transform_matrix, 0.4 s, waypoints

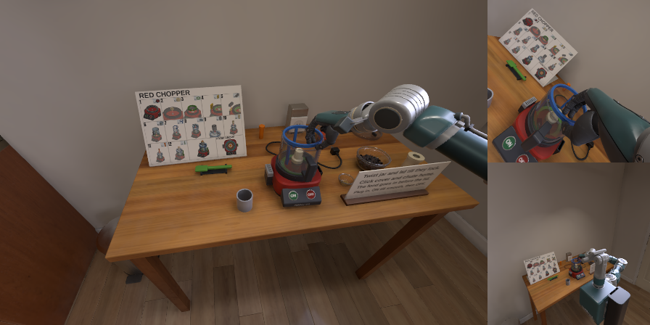R 551 -293 221, 19 6 -98, 94 28 20, 14, tips 16 37 122, 24 66 126, 8 65 125, -10 41 61, -21 40 55. Base. Camera 134 -16 554, 74 -11 -67, -15 -99 0
matrix: -0.291 0.937 0.194 0.551 0.957 0.284 0.064 -0.293 0.005 0.204 -0.979 0.221; gripper: 0.014; thumb: 0.016 0.037 0.122; index: 0.024 0.066 0.126; middle: 0.008 0.065 0.125; ring: -0.010 0.041 0.061; little: -0.021 0.040 0.055
base: 0.000 0.000 0.000

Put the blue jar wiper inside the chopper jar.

matrix: -0.292 0.938 0.187 0.550 0.956 0.283 0.071 -0.293 0.013 0.200 -0.980 0.213; gripper: 0.036; thumb: 0.014 0.013 0.126; index: 0.024 0.065 0.126; middle: 0.006 0.064 0.125; ring: -0.010 0.039 0.065; little: -0.021 0.039 0.059
